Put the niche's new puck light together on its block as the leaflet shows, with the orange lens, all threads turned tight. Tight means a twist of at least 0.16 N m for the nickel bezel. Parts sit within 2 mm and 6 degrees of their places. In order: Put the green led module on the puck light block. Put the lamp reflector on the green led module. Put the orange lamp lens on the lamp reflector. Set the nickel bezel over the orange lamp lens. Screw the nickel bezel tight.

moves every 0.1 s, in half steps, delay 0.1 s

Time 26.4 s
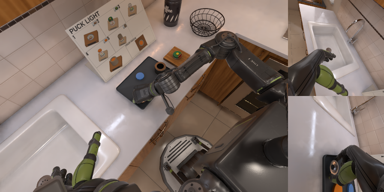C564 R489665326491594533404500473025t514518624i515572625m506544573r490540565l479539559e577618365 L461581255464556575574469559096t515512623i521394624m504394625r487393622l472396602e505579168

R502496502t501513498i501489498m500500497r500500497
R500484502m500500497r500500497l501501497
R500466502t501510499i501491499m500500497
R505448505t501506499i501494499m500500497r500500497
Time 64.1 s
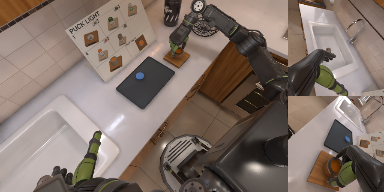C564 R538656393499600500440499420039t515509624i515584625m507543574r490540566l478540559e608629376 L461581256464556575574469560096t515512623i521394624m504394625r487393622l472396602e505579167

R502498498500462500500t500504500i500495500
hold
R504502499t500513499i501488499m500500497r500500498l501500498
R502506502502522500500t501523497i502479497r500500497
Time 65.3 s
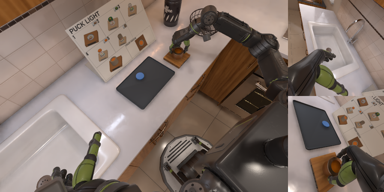C564 R537656393500600500400500507035t515512624i515580625m507544566r490540559l479540554e629633376 L461581255464556575574469559096t515512623i521394624m504394625r487393622l472396602e505579167

R503508503500598500500
R503506503500598500500t502523496i502477496m500501498l500501498
R503508503500598498500m500501498r500501499
R501508504500600498500i501476496
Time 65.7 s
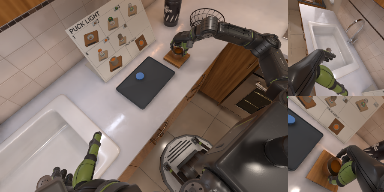C564 R538656393500600500435500576035t516512624i515581625m507544563r490541557l478542551e627632376 L461581255464556575574469559096t515512623i521394624m504394625r487393622l472396602e505579167

R502508502500600498500i502477496m500501499r499501499
R502508502500600498500
R502508502500590498500t500516498i501485498
R502508502502554498500t500504500i500495500r501500500
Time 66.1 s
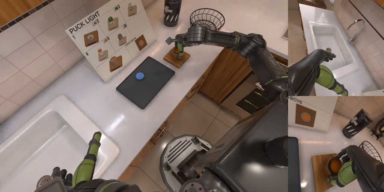C564 R538656393499600500500500600036t515512624i515580625m507545562r490542556l478542551e611632376 L461581255464556575574469560096t515512623i521394624m504394625r487393622l472396602e505579167

Rt501499500i500501500m500499500
R505506503500504498500t501497500i500503500
Rt501495500i500505500m500499501r500500501l500500501
R502500502t500495500i500507500m500499505r499499504l500499501
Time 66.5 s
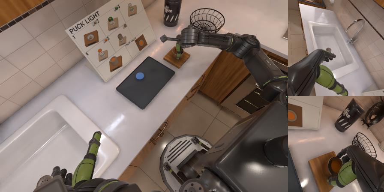C564 R538657394501600500508500600040t516508624i515583625m507544563r491542556l478542551e609632376 L461581255464556575574469559096t515512623i521394624m504394625r487393622l472396602e505579168

R500498500t499496500i500505500m500500507l500498505
R500492500t499499500i500502500m500501507r500499507l500499503
R500490500500492502500m500500506l501499506
R500490500500456502500m500499505r500500504l501499504
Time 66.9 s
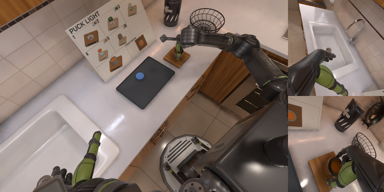C564 R538656394501600500507500600046t515505624i515588625m507544570r490540562l478540555e609632376 L461581255464556575574469560096t515512623i521394624m504394625r487393622l472396602e505579167

R502494502500422500500t500501500r500500502l501499504
R504496501500406500500r500500502
R504498499498404502500
R502498500498402502500
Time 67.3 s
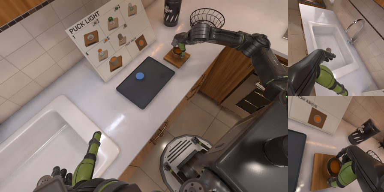C564 R538656393501600500446500584045t515505624i515588625m507543574r490540566l479539559e624633376 L461581255464556575574469559096t515512623i521394624m504394625r487393622l472396602e505579167

R500498500500402502500
R500498500500404502500
R500498500498404502500
R500498500498402502500
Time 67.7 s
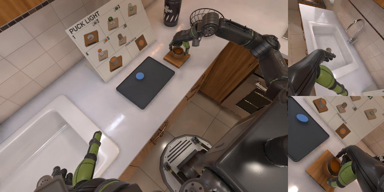C564 R538656393501600500404501528045t515506624i515588625m507543574r490540566l479539559e631634375 L461581255464556575574469559096t515512623i521394624m504394625r487393622l472396602e505579167

R500498500498402502500
R500498500500404502500
R500500498500404502500
R500500498500404502500
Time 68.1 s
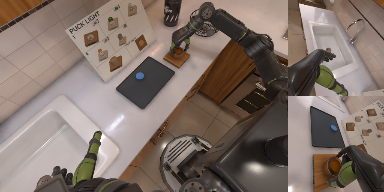C564 R538656393500600500406500466045t515506624i515588625m507543574r490540566l479539559e625634376 L461581256464556575574469560096t515512623i521394624m504394625r487393622l472396602e505579167

R500500498500404500500
R500498498500404500500
R502498498500432500500
R502498498502470500500
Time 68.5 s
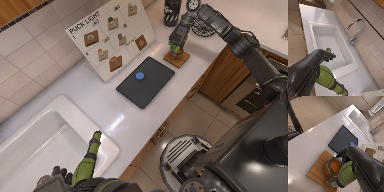C564 R537656393499600499452499412045t515506624i515588625m507543574r490540566l479539559e603629375 L461581256464556574574469560096t515512623i521394624m504394625r487393622l472396602e505579167

hold
hold
Rt500505500i500495500
R500498500500500500500
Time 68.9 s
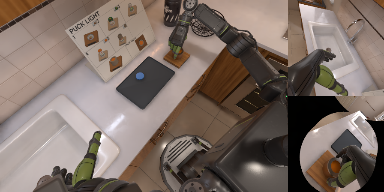C564 R538656393500600500454500411044t515506624i515587625m507543574r490540566l479539559e602629375 L461581256464556575574469560096t515512623i521394624m504394625r487393622l472396602e505579167

Rt500505500i500495500
R500498498t500504500i500495500
Rt500503500i500497500
R502500500t500512499i501489499m500500498r500500498l500500498
R502502500500512500500t501521498i502481498m500500497r500500497
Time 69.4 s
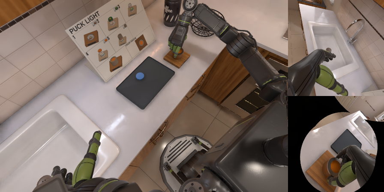C564 R537656393500600500454500411037t515510624i515582625m507543574r490540566l479539559e602629375 L461581256464556575574469560096t515512623i521394624m504394625r487393622l472396602e505579167

R500506500500548500500t501525496i502477496m500500497l501500497
R500506502500580500500m500500497r500500497
R503506503500594500500t502528495i502476495m500500497r500500497l501501497
R503506503500598500500t502527496m500500497
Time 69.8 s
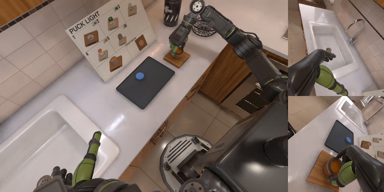C564 R537656393500600500418500443035t514512624i515580625m507543570r491540562l479539556e616634376 L461581255464556575574469559096t515512623i521394624m504394625r487393622l472396602e505579167

R503506503500598500500t503525496m500500497r499500497l500500498
R501506504500598500500t503523497i502477496m500500497r499500497l500500498
R503506503500598500500t503522497i502479497m500500497l500500498
R502506502500598500500t502521497i502480497m500500497r500501497l500501498
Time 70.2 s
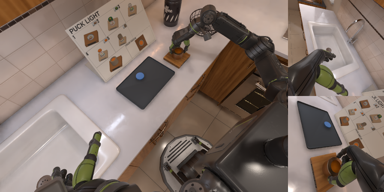C564 R537656393500600501400500502035t515512624i515580625m507543566r490540559l479540553e627636375 L461581255464556575574469559096t515512623i521394624m504394625r487393622l472396602e505579167

R502508502500596500500t501520497i501481497m500501498
R502508502500596500500m500501498l500501499
R500508502500598498500m500501499r500501499l500501499
R501508504500598498500i502480497m500501499
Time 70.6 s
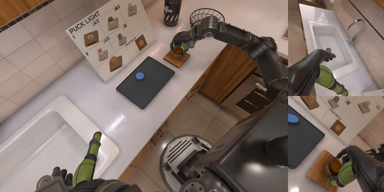C564 R538656393500600500432500573035t515512624i515581625m507544563r490541557l478541552e626636375 L461581255464556575574469559096t515512623i521394624m504394625r487393622l472396602e505579167

R503508503500598498500
R503508503500598498500r500502499
R502508502500596498500t502518498i501483498r500501500
R502506502500566498500t501508500i500493500
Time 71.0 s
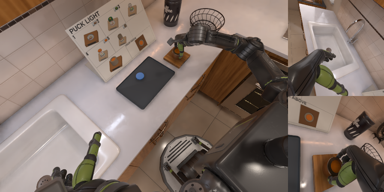C564 R538656393499600500496500600036t515511624i515580625m507545563r490543556l478542551e611636375 L461581255464556575574469560096t515512623i521394624m504394625r487393622l472396602e505579167

R502506502500528498500t500499500i500501500r500499500
R503506503500508498500t500497500i500503500r500499500
Rt500496500i500505500
Rt500495500i500507500m500499504r500500503l500500502
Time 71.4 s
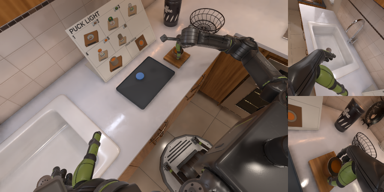C564 R538657394500600500508500600040t515508624i515582625m507545563r490542556l478542551e608635375 L461581255464556575574469559096t515512623i521394624m504394625r487393622l472396602e505579167

Ri500505500m500499506r500499504l500499503
R502496500t500498500l501498506
R502490500500496500500t500501500m500500506r500499506
R500490500500468500500m500500506l500500503
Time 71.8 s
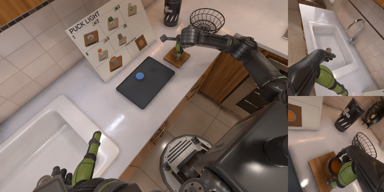C564 R538657394500600500507500600046t515505624i515588625m507544569r490540561l479540556e608634375 L461581255464556575574469560096t515512623i521394624m504394625r487393622l472396602e505579167

R500494500500430500500r500500504l500500502
R502496502500410500500l500500502
R504496501500404502500r500500502
R502498500498402502500
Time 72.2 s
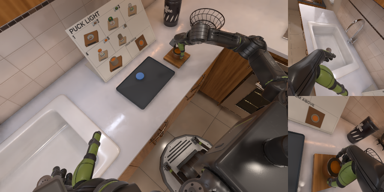C564 R538656394501600500458500591045t515506624i515588625m507544574r491540565l479540559e618634376 L461581255464556575574469559096t515512623i521394624m504394625r487393622l472396602e505579167

R500498500498404502500
R500498500500404502500
R500498500500404502500
R500500500498404502500
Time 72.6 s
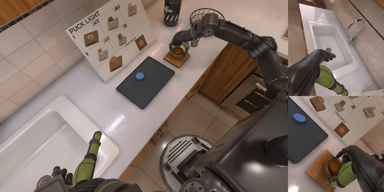C564 R538656393501600501409501541045t515506624i515588625m507544574r491540566l479540559e629635375 L461581255464556575574469559096t515512623i521394624m504394625r487393622l472396602e505579167

R500498500498404502500
R500498498498404502500
R500498498500404502500
R500500498500402502500t500501500i500498500
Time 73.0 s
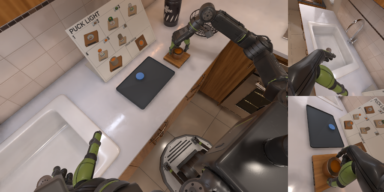C564 R538656393500600500404500472045t515506624i515588625m507544574r491540566l479540559e625636375 L461581256464556575574469559096t515512623i521394624m504394625r487393622l472396602e505579167

R500500498500402500500t500505500i500494500
R500500498500402500500
R502498498500420500500t500505500i500494500
R502498498500460500500t500504500i500495500
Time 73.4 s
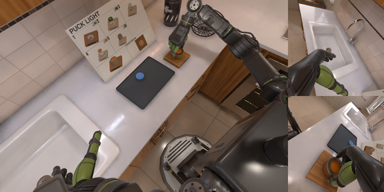C564 R537656393499600499450499413039t515509624i515582625m507544574r491540566l479540559e603631375 L461581256464556574574469560096t515512623i521394624m504394625r487393622l472396602e505579167

R502498500502490500500t500506500i500494500r500500499
R504500499t500515499i501486499m500500497r500500497l500500498
R502504500502518500500t501524497i502477496
R502506502502556498500t502525497i503476496m500500497r500500497l501500497
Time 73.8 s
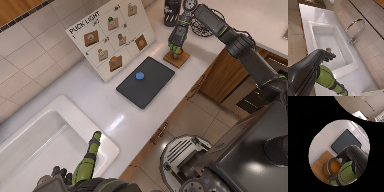C564 R537656393499600500453500412037t515510624i515580625m507544572r491540564l479540558e602630375 L461581256464556575574469560096t515512623i521394624m504394625r487393622l472396602e505579167

R503508503500584498500t502527496i503475495m500500497r500500497
R505506503500596500500m500500497l501501498
R505506505500598500500m500500497r499500497l500500498
R503506505500598500500t503527496m500500497r499500497l500500498
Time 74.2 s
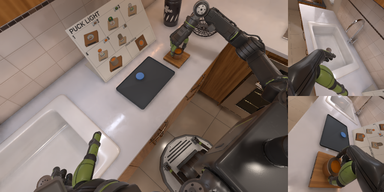C564 R537656393500600500411500454035t514511624i516580625m507544569r491540561l479540555e616636376 L461581255464556575574469559096t515512623i521394624m504394625r487393622l472396602e505579167

R503506503500598500500
R505508503500598500500t504526496m500500497r500501497l500501498
R505508503500598500500
R503508503500598498500t503524496i501476496m500500497l500501498
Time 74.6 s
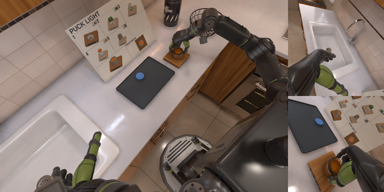C564 R537656393500600500403500523035t515512624i516580625m507544565r490540558l478541553e628638375 L461581255464556575574469559096t515512623i521394624m504394625r487393622l472396602e505579167

R503508503500598498500
R503508503500596498500t502523496i502477496m500501498r500501499l500501499
R503508503500598498500l500501499
R503508503502598498500t500522497i502479497
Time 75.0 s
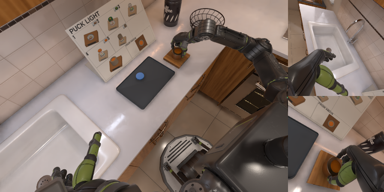C564 R538656393500600500441500581036t516511624i515580625m507545563r490541557l478542551e625638375 L461581255464556575574469559096t515512623i521394624m504394625r487393622l472396602e505579167

R503508503502598498500r500501499
R502508502500592498500t500516498i501484498
R502508502500560498500t500506500i501495500
R503506503502524498500t501499500i501501500r500499501
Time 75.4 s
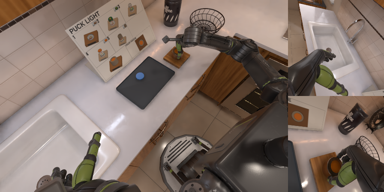C564 R537657393500600500506500600037t515511624i515580625m507545562r490542556l478542551e608636375 L461581255464556575574469560096t515512623i521394624m504394625r487393622l472396602e505579167

R505506503t502497500i501503500
Rt501496500i500506500
Rt500496500i500507500m500499505r500499504l500500503
Rt499497500m500498507l501498505
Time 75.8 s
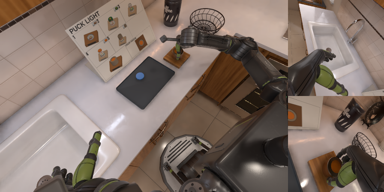C564 R538658394500600501508499600043t516506624i515584625m507545562r490541557l478542551e608635375 L461581255464556575574469560096t515512623i521394624m504394625r487393622l472396602e505579167

R502494500t499499500i500502500m500498508r499501505l501498506
R502490500500494500500t499501500m500500506r500500505l500499503
R500490500498460500500m500501505l500500502
R500494500498424502500r500499503l500500502
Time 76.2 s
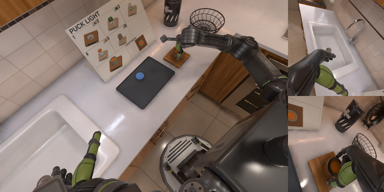C564 R538657394501600500503500600045t515505624i515588625m507543571r490541563l478540557e608634375 L461581255464556575574469560096t515512623i521394624m504394625r487393622l472396602e505579167

R504496501500408502500r500500502
R504496501500404502500
R502498500500402502500r500500501l500499501
R500498500500402502500
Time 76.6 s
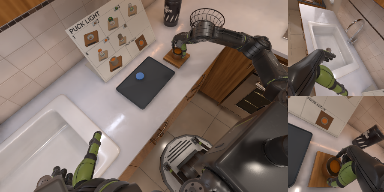C564 R538656394501600500440500580045t515506624i515588625m507544574r490541566l478540559e623635376 L461581255464556575574469559096t515512623i521394624m504394625r487393622l472396602e505579167

R500498500500404502500
R500498500498404502500
R500500500498402502500
R500498500498404502500
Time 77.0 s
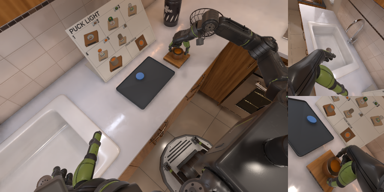C564 R538656393501600500402501521045t515506624i515588625m507544574r490540566l478539559e630636375 L461581255464556575574469559096t515512623i521394624m504394625r487393622l472396602e505579167

R500498500500404500500
R500498500500402502500
R500500498500402502500
R500500498500404502500
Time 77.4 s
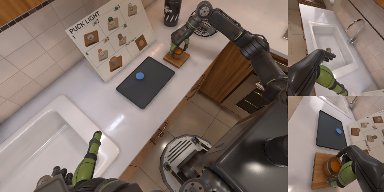C564 R538656393500600500413500451045t515506624i515588625m507544574r490540566l478539559e620635376 L461581256464556575574469560096t515512623i521394624m504394625r487393622l472396602e505579167

R499500496500406500500
R501498496500428500500
R502496498502466500500
R502498502502492500500
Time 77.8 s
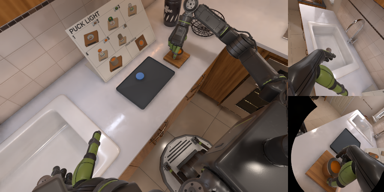C564 R537656393499600499454499411045t515506624i515588625m507544574r490540566l478539559e603631375 L461581256464556574574469560096t515512623i521394624m504394625r487393622l472396602e505579167

hold
hold
Rt500501500i500498500
Rt500512500i500488500
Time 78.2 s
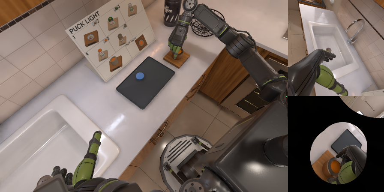C564 R537656393499600500455499411045t515506624i515588625m507544574r490540566l478539559e601630375 L461581256464556575574469560096t515512623i521394624m504394625r487393622l472396602e505579167

hold
R502498498t500510500i500495500
R502500498t500504500i500495500l501500500
R500504498t501513499i501486499m500500498r500500498l501500498
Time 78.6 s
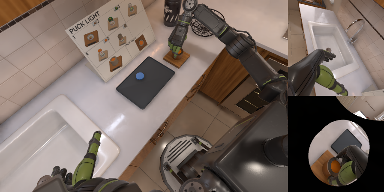C564 R537656393500600500454500411037t515511625i515582625m507544574r490540566l478539559e602630375 L461581256464556575574469560096t515512623i521394624m504394625r487393622l472396602e505579167

R500508500t502522497i502476496m500500497r500500497
R502510500t502525496i502476495l501500497
Rt502527496i503475495m500500497r500500497
Rt502527495m500500497r500500497l501500498
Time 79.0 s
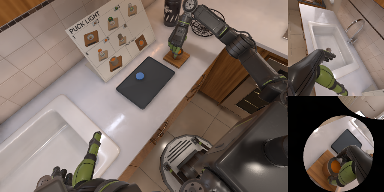C564 R537656393499600500455500411036t515511624i515579625m507544571r490540563l479539556e602630375 L461581255464556575574469559096t515512623i521394624m504394625r487393622l472396602e505579167

R502510502m500500497l500500498
Ri502476495m500500497r500500497l500500498
hold
Rt502526496m500500497r500501497l500501498
R502512502
R502512502500524498500m500500497r500501498l500501498
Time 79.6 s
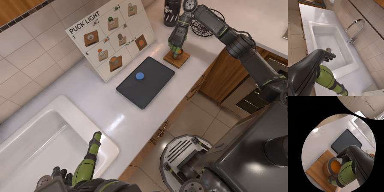C564 R537657393499600500454500411035t515511624i515579625m507544566r490540559l479540554e602630375 L461581255464556575574469559096t515512623i521394624m504394625r487393622l472396602e505579167

R500512502500562498500
R503510503500586498500m500501498r499501498l500501499
R503510505500594498500
R503512505500596500500
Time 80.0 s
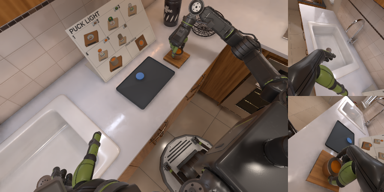C564 R537657393500600501425500434035t514511624i515579625m507544563r490541557l479541552e612635376 L461581255464556575574469559096t515512623i521394624m504394625r487393622l472396602e505579167

R503512503500596500500t503526496r500502499l500501499
R503512503498596500500
R503512505498594500500
R503512505500594498500
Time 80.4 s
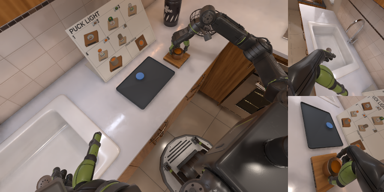C564 R537657393499600500400499506036t515511624i515580625m507545563r490543556l478542551e628638375 L461581255464556575574469559096t515512623i521394624m504394625r487393622l472396602e505579167

R503512503500580498500
R503512503500562500500
R503514503500550498500
R503514503500548498500
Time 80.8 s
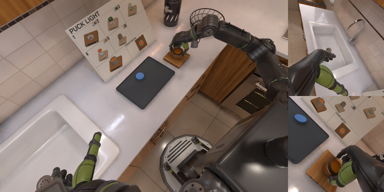C564 R537657393499600501417499556036t515511624i516579625m507545563r490543555l478542550e628638375 L461581255464556575574469559096t515512623i521394624m504394625r487393622l472396602e505579167

R503514503500548498500
R503514503500550498500
R503514503498550498500
R505512503498548498500
